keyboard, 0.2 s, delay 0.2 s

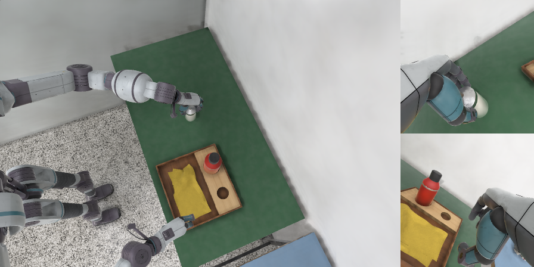R -31 1176 23, 31 94 15, 83 -34 44, 38, tips 23 18 143, 23 98 145, 9 55 92. L -5 1243 582, -1 100 -1, -92 -1 -40, 49, tips 21 -23 153, 30 -91 155, 5 -92 154. Base. Camera 1387, 3 94 34, 100 -4 0

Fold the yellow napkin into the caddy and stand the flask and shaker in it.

L> a21 r2 s44 e2 x15
